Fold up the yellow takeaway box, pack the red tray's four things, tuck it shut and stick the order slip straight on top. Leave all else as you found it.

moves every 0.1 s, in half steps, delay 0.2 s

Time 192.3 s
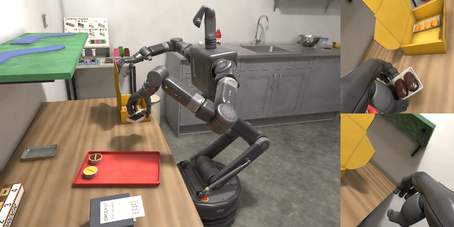C524 R420606640458585468433447448036t515521624i521572625m504573625r487573621l472575609e510572725 L468612506500600499580499440051t515486624i521420626m504420625r488420622l472424609e547601468

L471498625500542502500
L462500623500542500500
L455502619502542500500
L450502614502542500500
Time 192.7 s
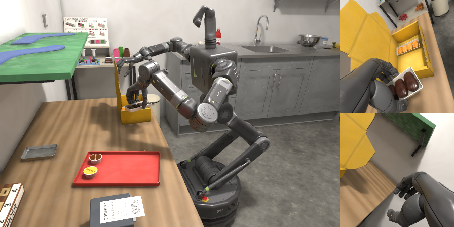C524 R420606640458585468433447448036t515521624i521572625m504573625r487573621l472575609e509572725 L463612531500600499558499419051t515486624i521420626m504420625r488420622l472424609e528604478

L451506601500538502500
L465522573500528502500
L481538543500516502500
L495532515
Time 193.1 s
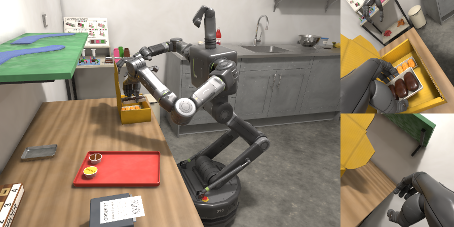C524 R420606640458585468433447448036t515521624i521572625m504573625r487573621l472575609e510572725 L453614553500600499534499406051t515486624i521420626m504420625r488420622l472424609e512604492

L500512502
hold
hold
hold
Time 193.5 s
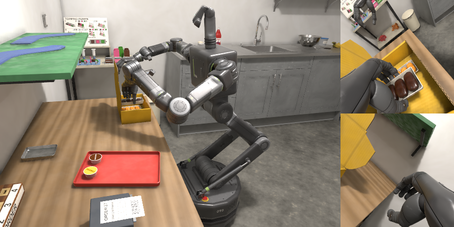C524 R420606640458585468433447448036t515521624i521572625m504573625r487573621l472575609e510572725 L451619557500600499530499405051t515486624i521420626m504420625r488420622l472424609e511606494

hold
hold
L503496495
hold
hold
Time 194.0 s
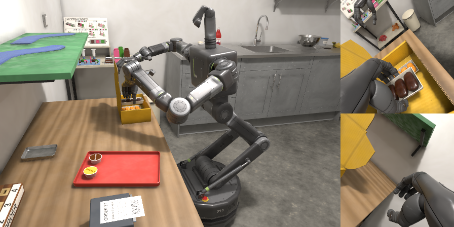C524 R420606640458585468433447448036t515521624i521572625m504573625r487573621l472575609e510572725 L451619557500600499530500405051t515486624i521420626m504420625r488420622l472424609e512606494

L504498499
hold
hold
L502520498
L502542498
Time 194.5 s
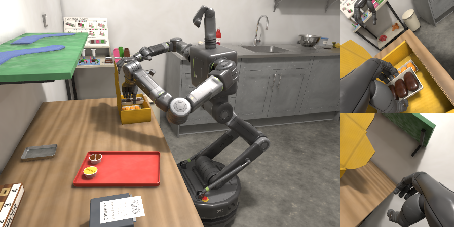C524 R420606640458585468433447448036t515521624i521572625m504573625r487573621l472575609e510572725 L451619557500600499530500405051t515486624i521420626m504420625r488420622l472424609e512606494

L503560497
L504560499
L502562502
L499558504
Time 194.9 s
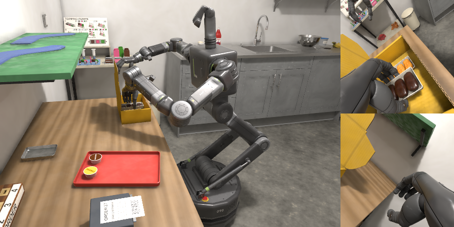C524 R420606640458585468433447448036t515521624i521572625m504573625r487573621l472575609e509572725 L451629556500600499530500405051t515486624i521420626m504420625r488420622l472424609e515611494

L495540524
L489520541
L488504546
L493502532
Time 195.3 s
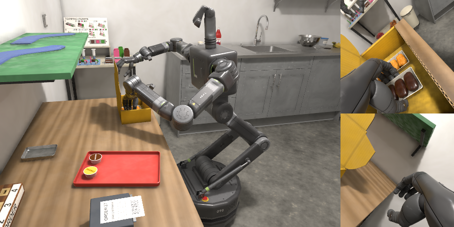C524 R420606640458585468433447448036t515521624i521572625m504573625r487573621l472575609e510572725 L450638561500600500530500405050t515486624i521420626m504420625r488420622l472424609e515615497

L503502497
L514504462
L519504447
L516498453
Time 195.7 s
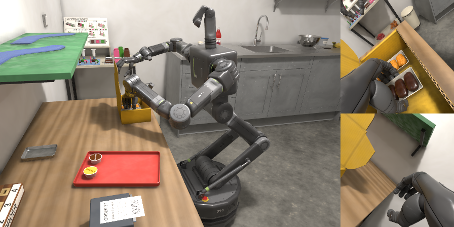C524 R420606640458585468433447448036t515521624i521572625m504573625r487573621l472575609e509572725 L450639562500600499530500405051t515486624i521420626m504420625r488420622l472424609e515615497

L510496473
hold
hold
L502498500
